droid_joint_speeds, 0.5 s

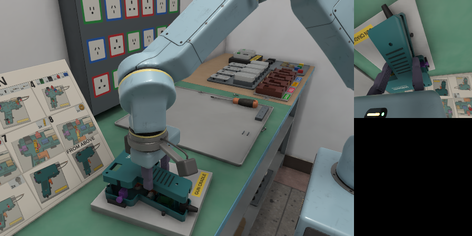R joints -29 40 26 95 -37 59 45, 442 387 83, 0 0 -100, -3 100 0, 45. Torso joints 411. Base. Camera 200 674 414, 48 -75 -46, -84 -55 1

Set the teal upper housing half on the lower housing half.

[0.04, 0.04, 0.02, 0.04, 0.05, -0.13, 0.02, 0.50, 0.000, 0.000, 0.000, 0.000]
